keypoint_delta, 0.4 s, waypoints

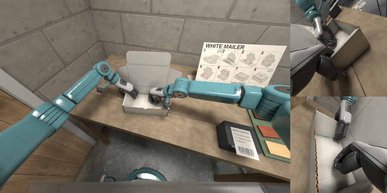R 50 507 356, -10 99 -4, -69 -4 72, 1, tips 16 42 121, 21 55 123, 4 62 122. L -103 501 401, 1 100 9, -100 0 9, 42, tips 16 -26 124, 21 -82 125, 4 -83 125. Base. Head 0 52. Camera 522, 0 78 62, 100 0 0

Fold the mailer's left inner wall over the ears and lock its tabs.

R503510499517499478485499512t498484504i501511503m500504504 L500502500509500500492500502t500495499i500505500m500504500 B500500500 E501500
